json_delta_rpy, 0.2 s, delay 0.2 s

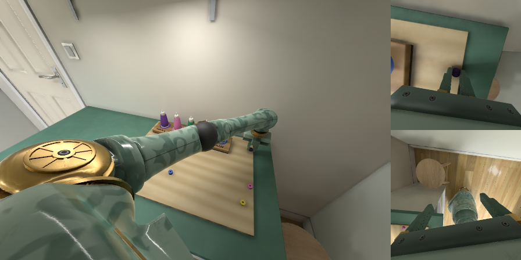R 388 -326 220, -1 0 -100, -65 -76 1, 110. L 675 232 31, 14 7 -99, 44 -90 -1, 18. Base. Head 48 39. Camera 139 63 545, 52 58 -63, 74 -67 0

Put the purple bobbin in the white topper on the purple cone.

{"left": {"position": {"x": -5.5, "y": 10.4, "z": 38.2}, "grip": 0.11}}
